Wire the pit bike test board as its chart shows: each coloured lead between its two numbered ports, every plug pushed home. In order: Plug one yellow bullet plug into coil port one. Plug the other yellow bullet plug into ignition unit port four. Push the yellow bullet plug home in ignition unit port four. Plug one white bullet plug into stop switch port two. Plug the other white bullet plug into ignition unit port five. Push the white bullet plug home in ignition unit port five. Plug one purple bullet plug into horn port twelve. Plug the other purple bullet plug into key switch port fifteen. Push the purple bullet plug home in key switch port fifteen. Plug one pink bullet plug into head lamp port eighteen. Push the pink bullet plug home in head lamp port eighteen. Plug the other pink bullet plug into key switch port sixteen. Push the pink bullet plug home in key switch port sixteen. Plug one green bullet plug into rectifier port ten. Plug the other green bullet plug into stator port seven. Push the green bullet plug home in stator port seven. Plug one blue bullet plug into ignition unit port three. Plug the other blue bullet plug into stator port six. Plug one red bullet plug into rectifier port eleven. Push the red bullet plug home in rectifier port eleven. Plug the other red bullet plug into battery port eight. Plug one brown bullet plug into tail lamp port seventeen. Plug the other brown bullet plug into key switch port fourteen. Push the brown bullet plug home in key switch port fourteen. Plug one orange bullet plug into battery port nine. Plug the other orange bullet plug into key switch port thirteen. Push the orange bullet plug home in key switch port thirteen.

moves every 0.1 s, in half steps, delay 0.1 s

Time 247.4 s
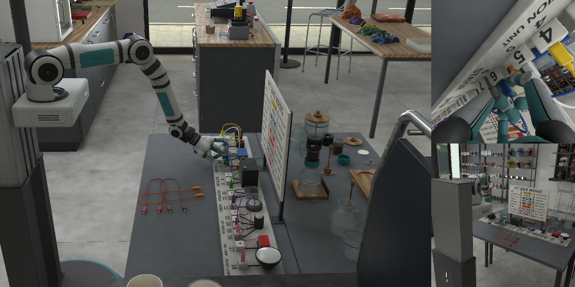C526 R516743709583554490553416490038t500528600i513502642m516521608r484521608l489503640e427616693

R497508495500480500500
R498508494499480503500
R498508494499482503500
R497508495501486502500
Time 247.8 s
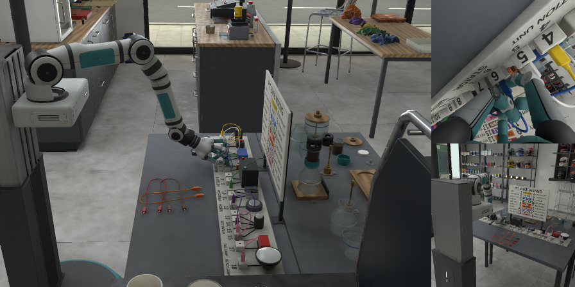C526 R516743709584554500554416497039t500528599i513503642m516521608r484521608l489503640e429615690

R498508497501498502500
R496508498500508500500
R496508501498514501500
R496508501499516503500
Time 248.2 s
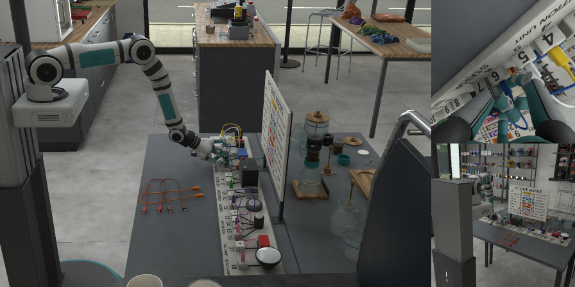C526 R516743709584554502554416498038t500528600i513504642m516521608r484521608l490503640e429615690

R494500499501512502500
R496492498
R496492498
hold
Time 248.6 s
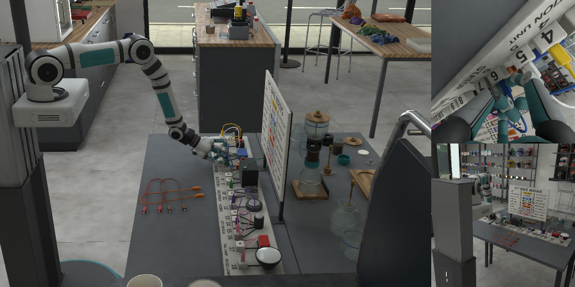C526 R516743709584554496554416494039t500528599i513502642m516521608r484521608l489502641e428615692

hold
hold
Ri506498500l494498500
Ri505497500
Ri505497500l495497500
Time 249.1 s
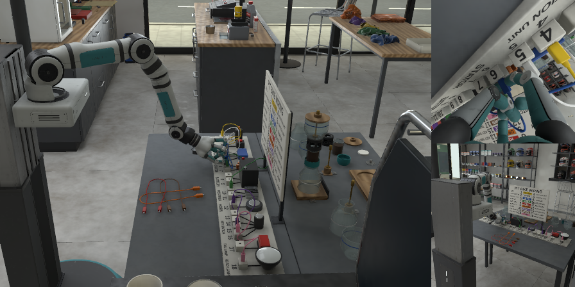C526 R516742709584554495554416494038t500528600i514500643m516521608r484521608l488500641e428614692

Ri505497500l495497500
Ri505497502l493496503
Ri503497503l497497503
Ri499498502l501498502
